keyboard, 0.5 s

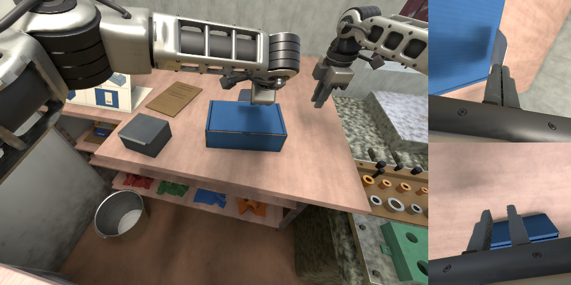R 322 330 463, 0 100 0, -8 0 -100, 22. L 117 275 440, 6 71 70, 5 -70 71, 0. Base. Head 0 49. Camera 469, 0 75 66, 100 0 0

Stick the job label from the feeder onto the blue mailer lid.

R> a89 f6 w8 L> d7 f37 s9 x1
